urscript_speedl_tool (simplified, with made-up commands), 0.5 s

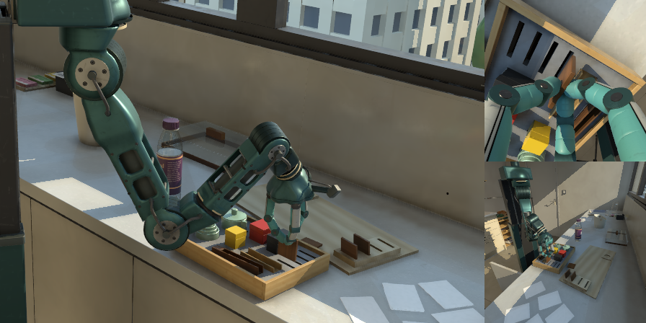R 143 694 1426, 3 100 2, -70 4 -71, 3, tips 0 -14 153, 7 4 152, -7 4 152. Base. Camera 1663, 2 35 94, 100 -7 0

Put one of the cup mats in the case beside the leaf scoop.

speedl(in_tool([-0.002, 0.001, 0.023, 0.06, -0.01, 0.02]), a=5)
rq_move(255)
set_thumb([0.000, 0.000, 0.000])
set_index([0.000, -0.002, 0.000])
set_middle([0.000, 0.000, 0.000])
set_base([0.000, 0.000, 0.000])
